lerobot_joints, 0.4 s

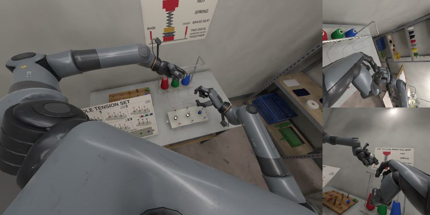R joints 5 38 -22 107 126 -40 -61, 487 -26 244, 5 86 -51, 52 41 75, 20, tips 17 21 107, 26 71 109, 6 44 75, -13 40 66. L joints 37 73 -47 119 123 -35 68, 498 56 348, -33 -94 -6, -72 20 67, 9, tips 17 -28 108, 25 -62 109, 6 -44 66, -13 -41 59. Torso joints 856. Base. Head 22 62. Camera 110 24 741, 44 17 -88, 37 -93 0
{"right_j1.pos": 5.3, "right_j2.pos": 38.3, "right_j3.pos": -22.5, "right_j4.pos": 106.6, "right_j5.pos": 125.6, "right_j6.pos": -39.8, "right_j7.pos": -60.8, "right_grip.pos": 21, "right_thumb_x.pos": 17.0, "right_thumb_y.pos": 21.2, "right_thumb_z.pos": 107.1, "right_index_x.pos": 26.2, "right_index_y.pos": 71.0, "right_index_z.pos": 109.0, "right_middle_x.pos": 5.6, "right_middle_y.pos": 43.9, "right_middle_z.pos": 74.8, "right_ring_x.pos": -13.1, "right_ring_y.pos": 40.3, "right_ring_z.pos": 66.3, "left_j1.pos": 37.3, "left_j2.pos": 73.2, "left_j3.pos": -46.8, "left_j4.pos": 118.7, "left_j5.pos": 123.4, "left_j6.pos": -35.4, "left_j7.pos": 68.3, "left_grip.pos": 9, "left_thumb_x.pos": 17.0, "left_thumb_y.pos": -27.8, "left_thumb_z.pos": 107.8, "left_index_x.pos": 25.3, "left_index_y.pos": -61.9, "left_index_z.pos": 109.3, "left_middle_x.pos": 5.6, "left_middle_y.pos": -43.8, "left_middle_z.pos": 66.2, "left_ring_x.pos": -13.3, "left_ring_y.pos": -41.1, "left_ring_z.pos": 59.0, "t1.pos": 855.7, "forward.pos": 0.0, "left.pos": 0.0, "turn_left.pos": 0.0, "pan.pos": 21.7, "tilt.pos": 62.0}

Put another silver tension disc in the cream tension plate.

{"right_j1.pos": -0.5, "right_j2.pos": 28.6, "right_j3.pos": -16.2, "right_j4.pos": 107.2, "right_j5.pos": 132.7, "right_j6.pos": -38.7, "right_j7.pos": -63.2, "right_grip.pos": 21, "right_thumb_x.pos": 17.1, "right_thumb_y.pos": 21.2, "right_thumb_z.pos": 107.1, "right_index_x.pos": 26.6, "right_index_y.pos": 71.7, "right_index_z.pos": 108.8, "right_middle_x.pos": 5.6, "right_middle_y.pos": 43.9, "right_middle_z.pos": 74.4, "right_ring_x.pos": -13.2, "right_ring_y.pos": 40.2, "right_ring_z.pos": 66.4, "left_j1.pos": 40.7, "left_j2.pos": 68.5, "left_j3.pos": -50.9, "left_j4.pos": 117.7, "left_j5.pos": 118.8, "left_j6.pos": -31.4, "left_j7.pos": 75.9, "left_grip.pos": 0, "left_thumb_x.pos": 17.4, "left_thumb_y.pos": -31.2, "left_thumb_z.pos": 106.7, "left_index_x.pos": 24.3, "left_index_y.pos": -57.0, "left_index_z.pos": 107.1, "left_middle_x.pos": 5.6, "left_middle_y.pos": -43.9, "left_middle_z.pos": 66.1, "left_ring_x.pos": -13.2, "left_ring_y.pos": -41.2, "left_ring_z.pos": 58.9, "t1.pos": 855.7, "forward.pos": 0.0, "left.pos": 0.0, "turn_left.pos": 0.0, "pan.pos": 21.7, "tilt.pos": 62.0}
